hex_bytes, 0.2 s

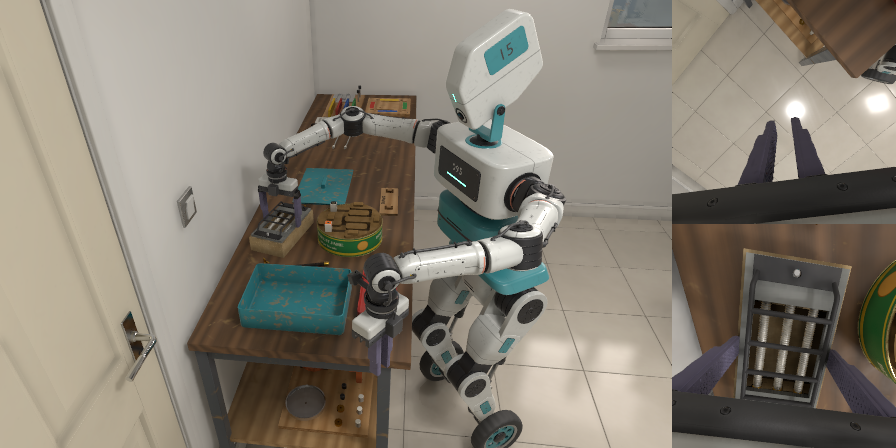R -224 956 1510, 0 100 0, 92 0 -39, 120. L 69 866 758, 0 100 0, 70 0 72, 21. Base. Camera 1025, -2 54 84, 100 3 0

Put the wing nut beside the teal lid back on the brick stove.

800800800800800800000800800800800800800D5F800800800
